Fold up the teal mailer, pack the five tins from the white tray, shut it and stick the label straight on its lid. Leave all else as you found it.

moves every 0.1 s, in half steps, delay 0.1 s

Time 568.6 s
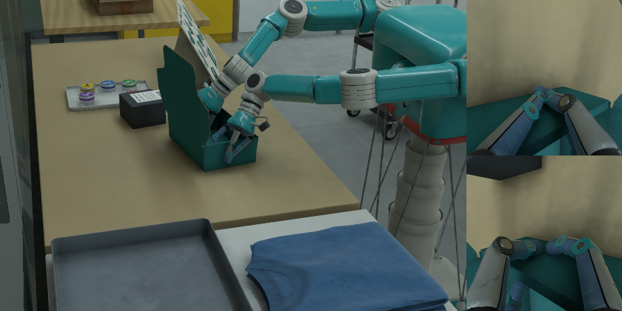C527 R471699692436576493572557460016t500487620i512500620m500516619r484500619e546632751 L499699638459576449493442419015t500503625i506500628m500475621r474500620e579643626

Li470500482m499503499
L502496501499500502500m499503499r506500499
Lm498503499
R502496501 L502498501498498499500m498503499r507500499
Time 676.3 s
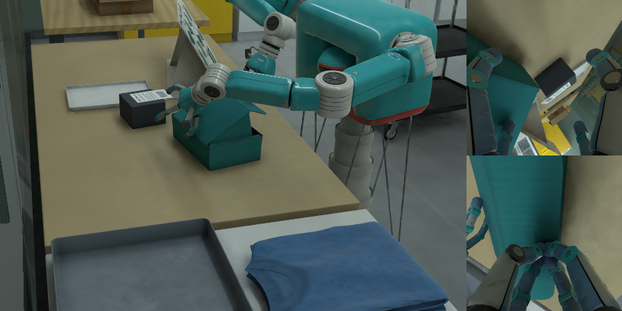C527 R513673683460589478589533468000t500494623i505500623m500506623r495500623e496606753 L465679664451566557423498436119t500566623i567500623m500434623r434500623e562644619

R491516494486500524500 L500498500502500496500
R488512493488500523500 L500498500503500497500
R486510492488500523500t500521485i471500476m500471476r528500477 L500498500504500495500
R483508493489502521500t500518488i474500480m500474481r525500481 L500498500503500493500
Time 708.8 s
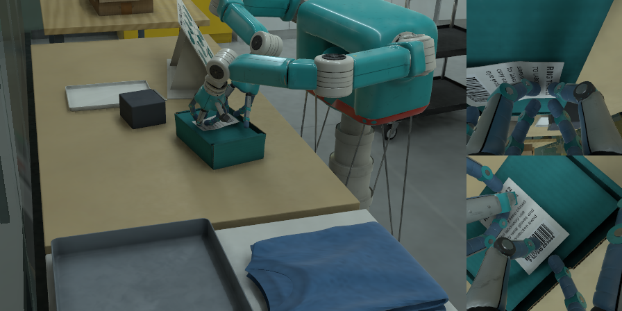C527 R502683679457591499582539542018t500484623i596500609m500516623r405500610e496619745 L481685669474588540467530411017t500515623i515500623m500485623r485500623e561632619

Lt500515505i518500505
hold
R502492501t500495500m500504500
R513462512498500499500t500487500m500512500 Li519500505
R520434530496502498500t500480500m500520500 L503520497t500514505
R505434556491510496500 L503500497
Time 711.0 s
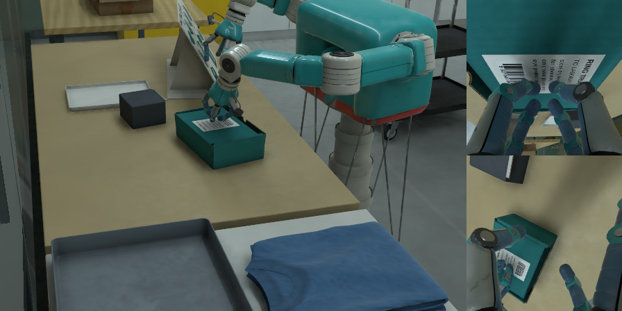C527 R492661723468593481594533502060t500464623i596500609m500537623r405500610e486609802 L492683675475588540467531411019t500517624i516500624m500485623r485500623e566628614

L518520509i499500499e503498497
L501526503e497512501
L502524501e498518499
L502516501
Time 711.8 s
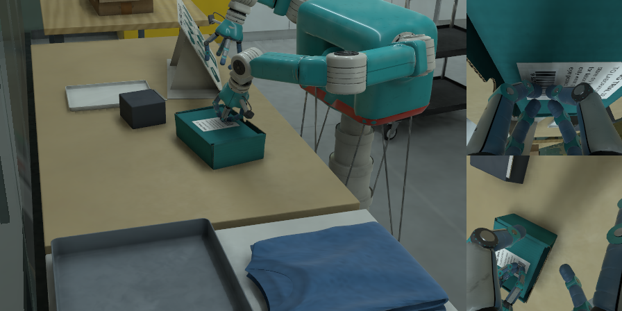C527 R492661723467593481594534502060t500464623i596500609m500537623r405500610e485610802 L498686678474588540467530411013t500511621i512500621m500485623r485500623e567628612

Lt500507503i505500503
Lt500508504i506500503
hold
Lt500509505i507500504
Lt500510505i508500504
Lt500511505i509500504
R500496500 Lt500512505
Lt500513505i510500504
Li511500504
Lt500514506i511500505
Lt500514506i512500505
L502502501t500524505i521500504m500492501r492500500
L502480501t500532503i533500502m500483501r483500500
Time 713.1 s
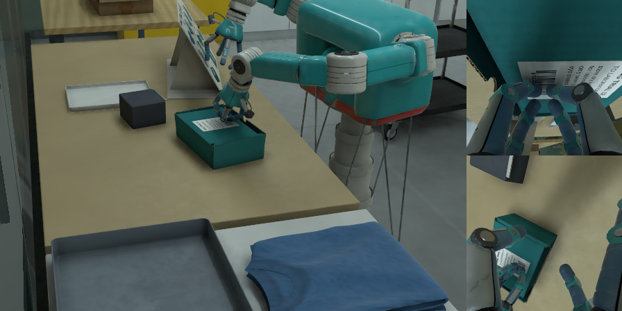C527 R492661723467593481594534502060t500464623i596500609m500537623r405500610e485610801 L498686678474588540467530411015t500513622i513500623m500485623r485500623e567628612

L512452487t500543498i543500498m500476500r476500500
R502496501 L533428468496500498500t500542493i545500492m500473500r472500500
L548422451493500497500t500519496i520500496m500476499r476500499
L555434438487500490500t500500501i502500499r484500499
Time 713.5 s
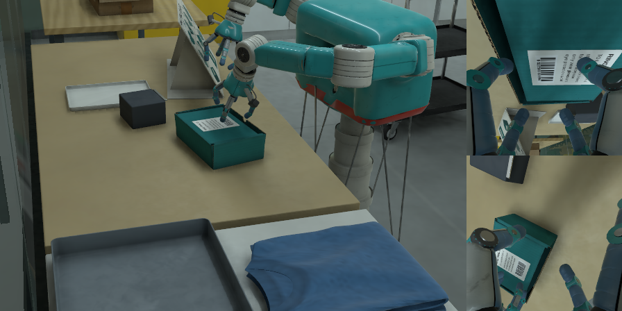C527 R492661723468593481594533502060t500464623i596500609m500537623r405500610e486610802 L502675673475589538467529410087t500560621i559500622m500459624r459500624e571622610

L558454427480500485500t500491502i492500502
L559464418474500483500t500492502i493500502m500496500r496500500
L563468415471498482500
L563470415471498482500i498500501
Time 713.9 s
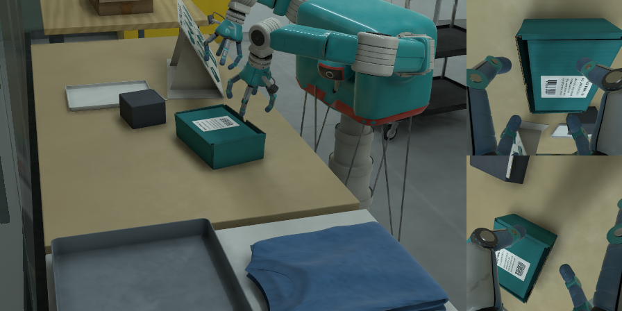C527 R492661723467593481594534502060t500464623i596500609m500537623r405500610e486610802 L515666657485596523470518406093t500554623i554500622m500448623r448500623e581613604

L561472415471500482500
L562472413469500481500
L549476433476500484500
L524486469
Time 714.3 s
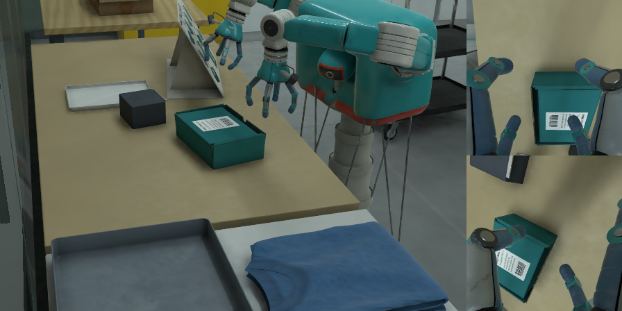C527 R492661723467593481594534502060t500464623i596500609m500537623r405500610e486610802 L528661638498600502472501404093t500553623i553500623m500447623r447500623e591607601

hold
hold
hold
hold
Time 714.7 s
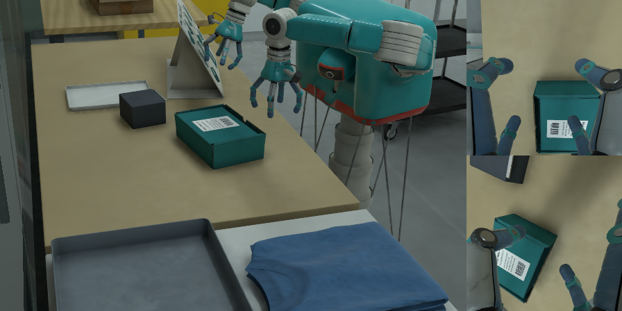C527 R492661723467593481594534502060t500464623i596500609m500537623r405500610e486610802 L530661636500600500472500404093t500553623i553500623m500447623r447500623e593606601

hold
hold
hold
hold
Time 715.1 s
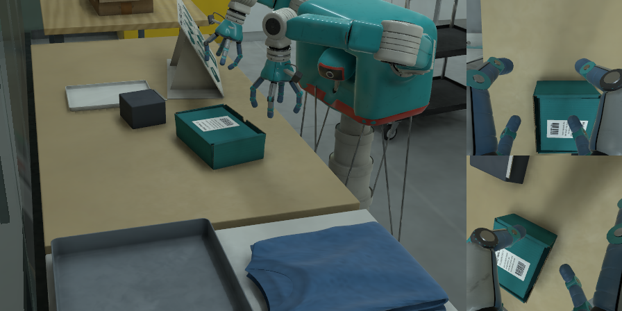C527 R492661723467593481594534502060t500464623i596500609m500537623r405500610e486610802 L530661636500600500472500404093t500553623i553500623m500447623r447500623e593606601

hold
hold
hold
hold
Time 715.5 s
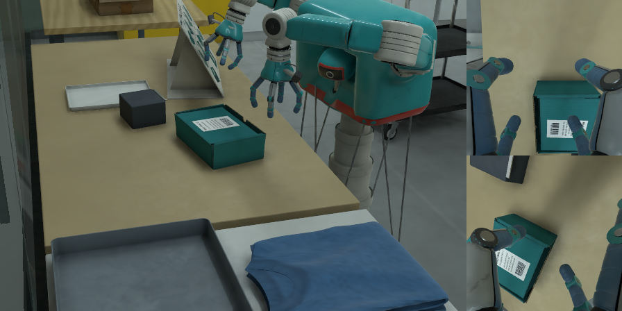C527 R492661723467593481594534502060t500464623i596500609m500537623r405500610e486610802 L530661636500600500472500404093t500553623i553500623m500447623r447500623e593606601

done
